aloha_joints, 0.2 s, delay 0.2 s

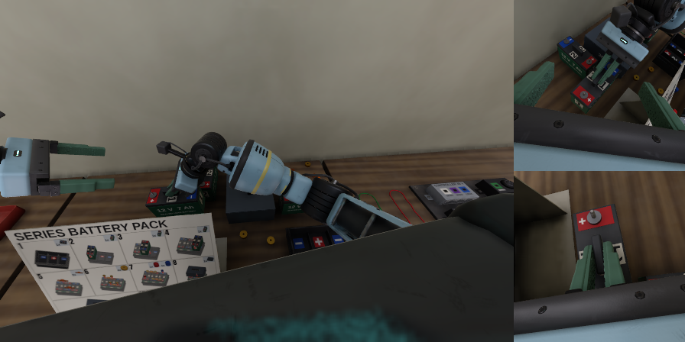R joints 67 0 -58 82 -118 68 -21, 471 172 183, 7 70 -71, 100 -10 0, 12. L joints 48 68 -19 118 -74 64 -29, 447 259 336, 36 -74 -57, -90 -43 -1, 110. Torso joints 492. Base. Camera 125 -16 612, 64 -14 -75, -22 -98 0
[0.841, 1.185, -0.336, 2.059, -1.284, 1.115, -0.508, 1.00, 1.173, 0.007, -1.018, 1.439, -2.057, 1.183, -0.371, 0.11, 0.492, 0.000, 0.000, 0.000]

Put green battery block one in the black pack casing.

[0.833, 1.187, -0.336, 2.060, -1.283, 1.111, -0.510, 1.00, 1.240, 0.124, -0.947, 1.533, -1.793, 1.353, -0.583, 0.00, 0.493, 0.000, 0.000, 0.000]
